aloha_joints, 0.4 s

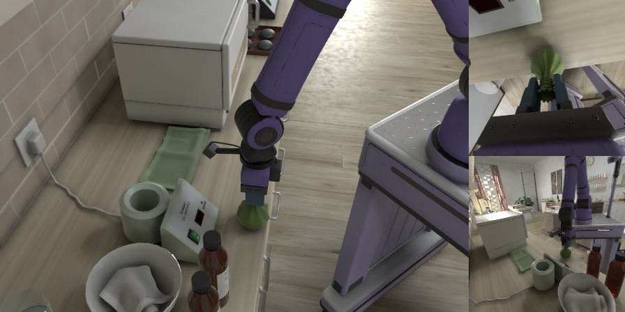R joints 25 36 3 121 -4 24 26, 701 -265 91, -1 0 -100, -71 -71 0, 25. Camera 1108 229 772, -43 -61 -67, -81 58 0
[0.428, 0.625, 0.045, 2.110, -0.074, 0.412, 0.460, 0.27]

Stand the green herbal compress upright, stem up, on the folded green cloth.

[0.447, 0.588, 0.051, 2.108, -0.072, 0.451, 0.444, 0.24]
